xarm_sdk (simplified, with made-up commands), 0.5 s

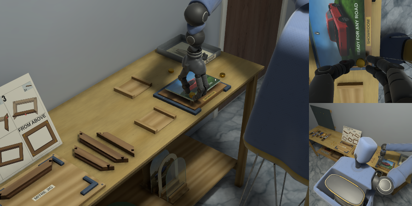R 561 -96 69, 1 -1 -100, -100 9 -1, 31, tips 0 -27 176, 15 26 178, -15 26 178. Base. Camera -494 1402 1253, 53 -63 -56, -76 -65 0
arm.set_servo_cartesian([560.8, -96.2, 68.7, -179.6, -0.7, -94.9])
arm.set_gripper_position(170)
arm.move_thumb(0.0, -27.3, 176.3)
arm.move_index(15.2, 25.6, 177.9)
arm.move_middle(-15.2, 25.8, 178.0)
base.move(0.0, 0.0, 0.0)

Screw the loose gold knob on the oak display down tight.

arm.set_servo_cartesian([560.5, -95.9, 68.7, -179.8, -0.6, -39.6])
arm.set_gripper_position(168)
arm.move_thumb(0.0, -27.8, 176.3)
arm.move_index(15.2, 25.3, 178.0)
arm.move_middle(-15.2, 25.6, 178.0)
base.move(-0.1, -0.1, 0.0)
